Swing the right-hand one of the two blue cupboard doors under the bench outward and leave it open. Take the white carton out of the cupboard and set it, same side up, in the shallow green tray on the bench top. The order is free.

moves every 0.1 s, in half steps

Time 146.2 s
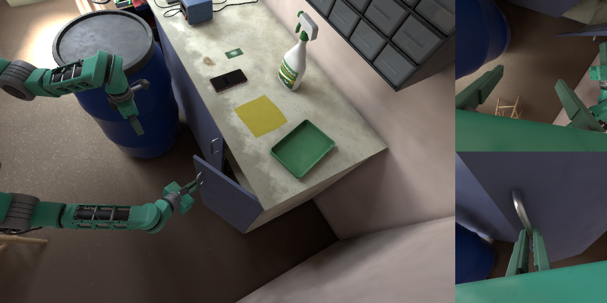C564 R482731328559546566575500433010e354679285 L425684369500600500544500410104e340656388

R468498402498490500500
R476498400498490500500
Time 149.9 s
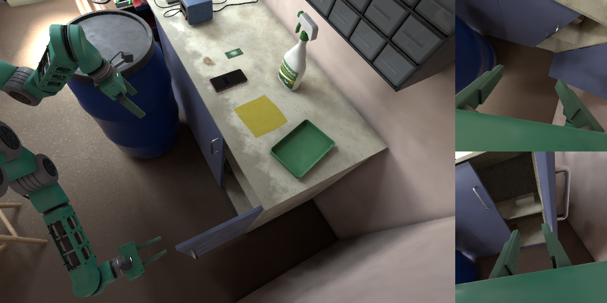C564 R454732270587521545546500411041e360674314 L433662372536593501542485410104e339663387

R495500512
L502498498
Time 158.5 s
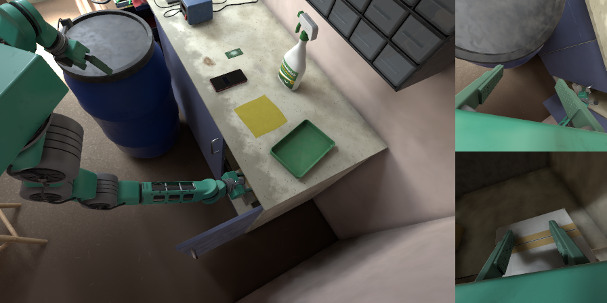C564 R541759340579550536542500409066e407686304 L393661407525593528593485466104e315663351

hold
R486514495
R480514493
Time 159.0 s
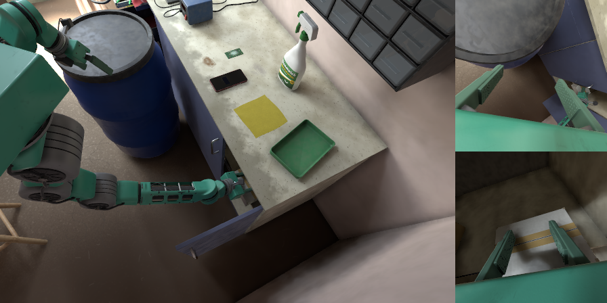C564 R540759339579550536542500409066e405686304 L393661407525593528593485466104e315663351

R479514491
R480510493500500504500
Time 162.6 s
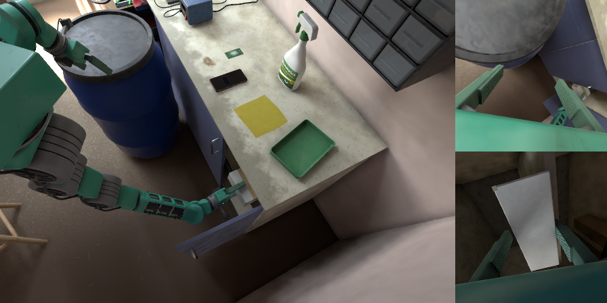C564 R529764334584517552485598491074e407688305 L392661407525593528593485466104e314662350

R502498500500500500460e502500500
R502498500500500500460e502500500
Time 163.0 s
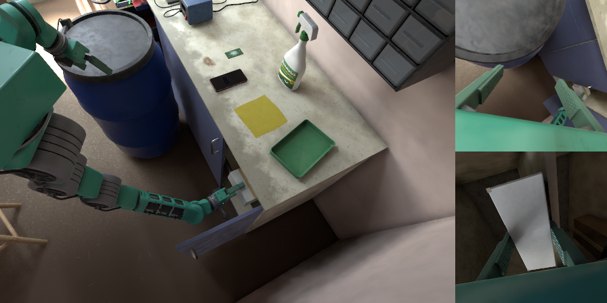C564 R530764334584517552485598492064e407688305 L392661407525593528593485466104e314662350

R500500500500500500460e500502500
R500498500500500500460e500500500
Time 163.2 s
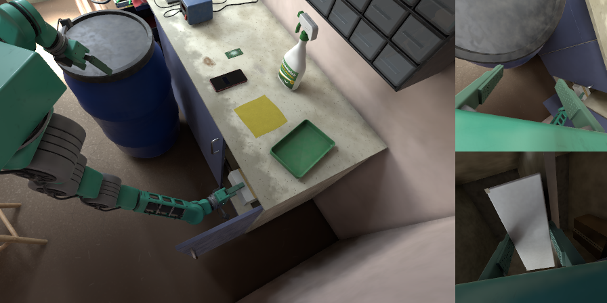C564 R530764334584518552484598492060e407688305 L392661407525593528593485466104e314662351

R500498500500500498490e502500500
R502498500500500498490e502500500
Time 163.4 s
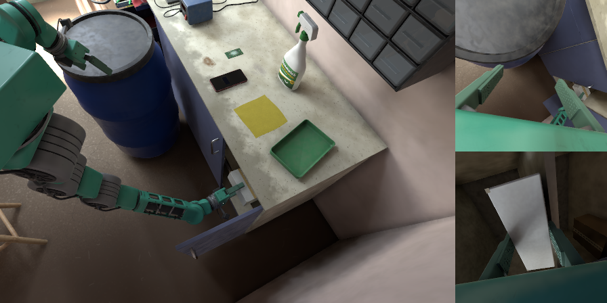C564 R529764334584517552485598492059e407688305 L392661407525593528593485466104e314662350

R502498500500500500490e500502500
Re500500500
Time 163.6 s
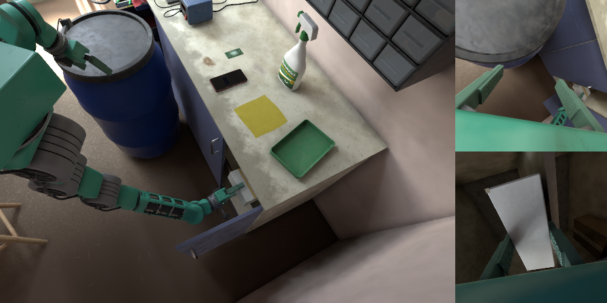C564 R530764334584518552485598492059e407688305 L392661407525593528593485466104e314662350

hold
R498496500
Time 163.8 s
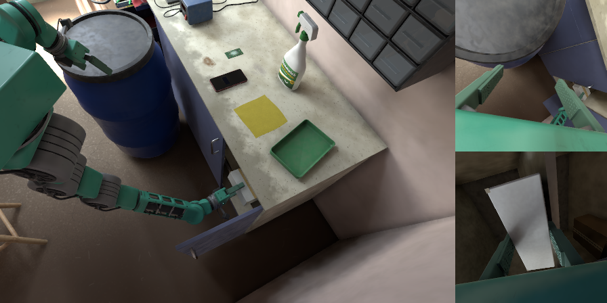C564 R530764334584518552484598491059e407688305 L392661407525593528593485466104e314662350

R488480497500502500500
R472464494500504504500
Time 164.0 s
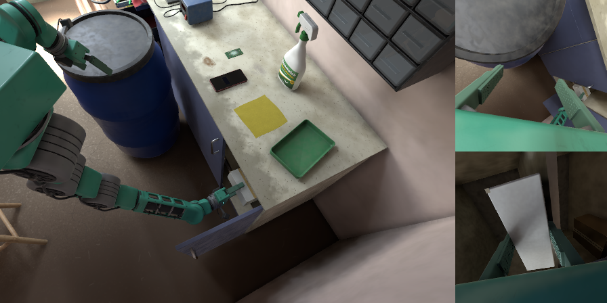C564 R529762334584518551484598491059e405688305 L393661407525593528593485466104e314662350

R444458495497510512500
R422456495495518518500
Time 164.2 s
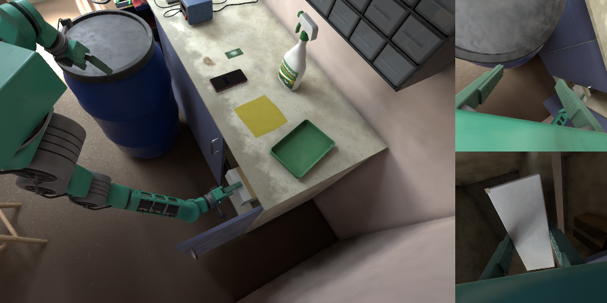C564 R524758333585522548480597491059e396685305 L393661407525593528593485466104e314662350

R410450497493524520500
R414442493493526518500
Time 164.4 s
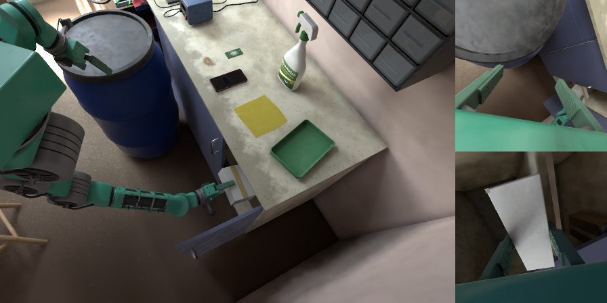C564 R515753332586530540471595490059e383679303 L392661407525593528593485466104e314662350

R440440492495522512500
R468444492498516504500
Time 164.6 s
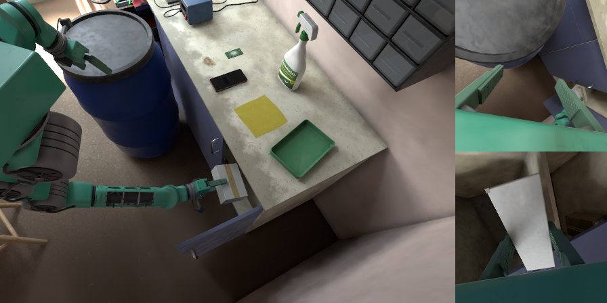C564 R507747332588536532465593491059e374673298 L392661407525593528593485466104e314662351

R486446493500514502500
R486448493500514502500
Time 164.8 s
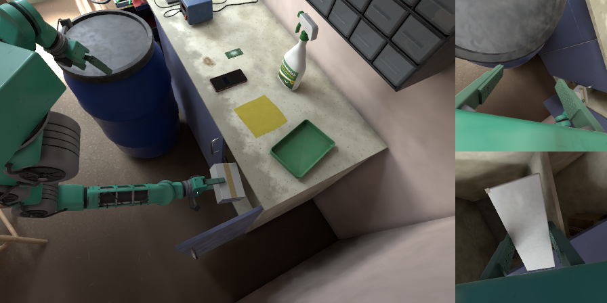C564 R506742331589537527464593492059e369672294 L392661407525593528593485466104e314662350

R486448491500516500500
R491444489500516498500
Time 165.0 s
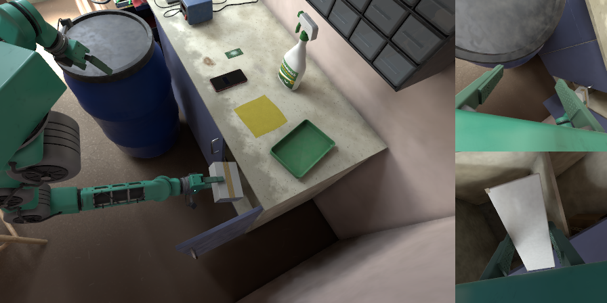C564 R504737330590538523462592494059e366672290 L392661407525593528593485466104e314662350

R501438488500518496500
R501436486500520498500
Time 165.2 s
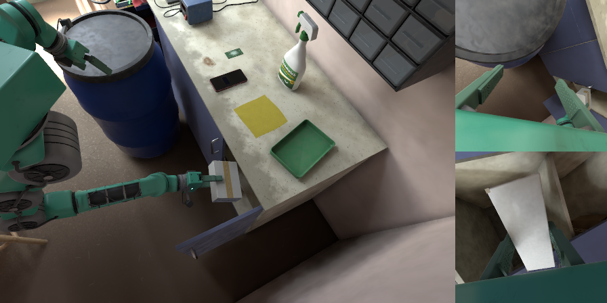C564 R503733329591538519463593495059e364672285 L392661407525593528593485466104e314662350

R489428481500528498500
R475424475502534500500
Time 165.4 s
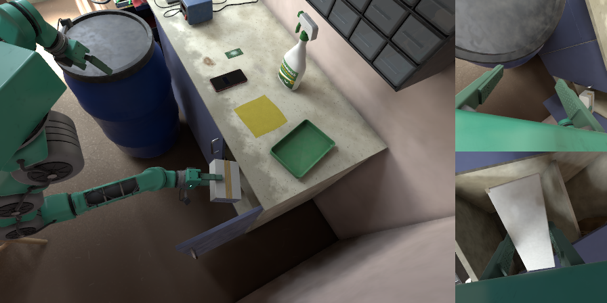C564 R502724327592538508462593499059e365670279 L393661407525593528593485466104e314662350

R468426470502538500500
R466434468502540502500
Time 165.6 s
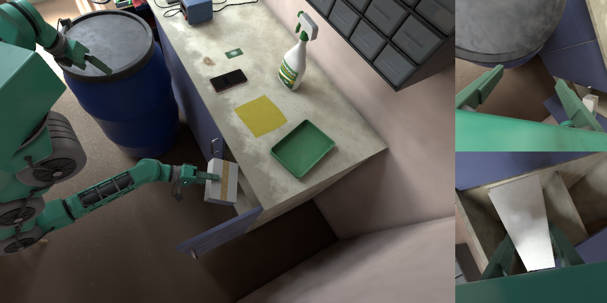C564 R498717324592538497462592505059e368668270 L392661407525593528593485466104e314662351

R464440470500540502500
R464442472500540502500
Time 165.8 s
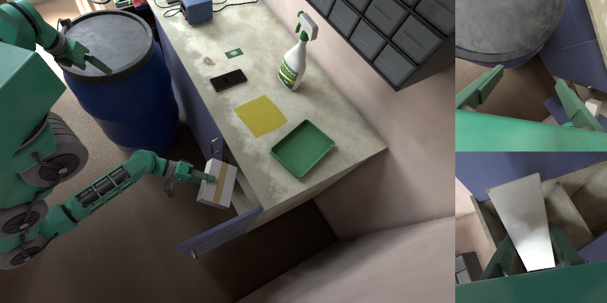C564 R495710321590539484462592511059e373667264 L392661407525593528593485466104e314662350

R461438474500540502500
R463430476498540500500
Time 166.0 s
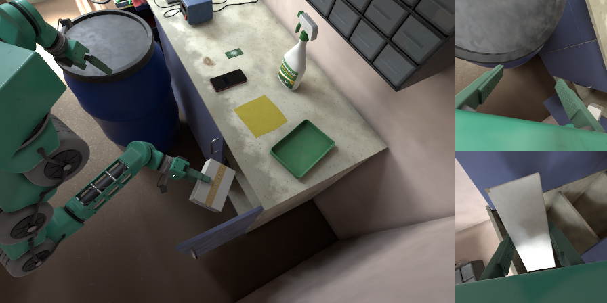C564 R490704318587540471463591516059e379668260 L392661407525593528593485466104e314662350

R469416480496540498500
R477402489496538496500
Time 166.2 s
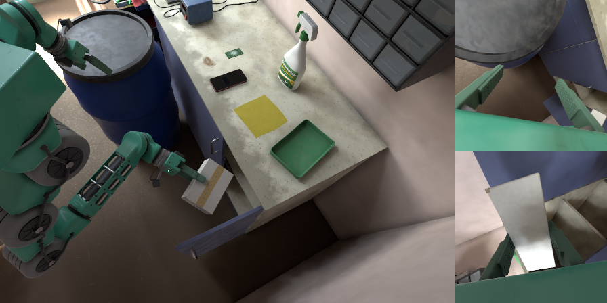C564 R487696315582540460466592520059e385670261 L392661407525593528593485466104e314662350

R488390499494532492500
R502386508493526490500
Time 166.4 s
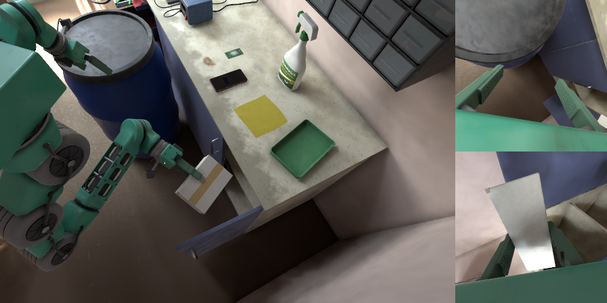C564 R485685315578538450470593523059e390673265 L392661407525593528593485466104e314662350

R519386515491520489500
R535390520491516489500
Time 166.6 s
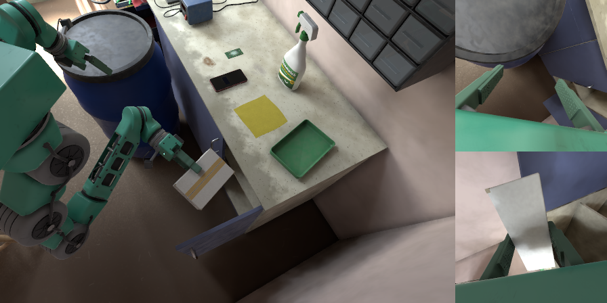C564 R486674316575534443475594523059e395677273 L392661407525593528593485466104e314662350

R559406526492514492500
R578426529498510496500
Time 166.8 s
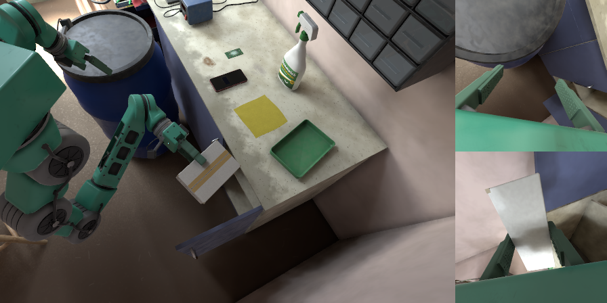C564 R491664319573531439478595521059e399681283 L392661407525593528593485466104e314662350

R596452532502506500500
R604474532504504504500
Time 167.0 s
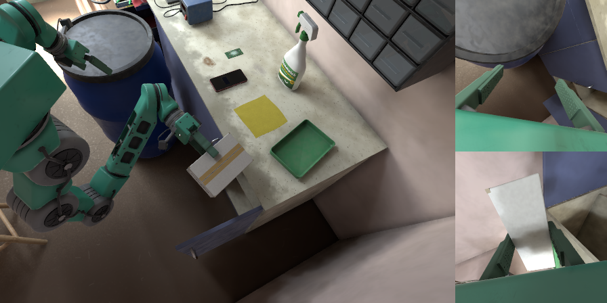C564 R501659322571531437478595523059e405683296 L392661407525593528593485466104e314662350

R608486530504502504500
R610490531506500504500
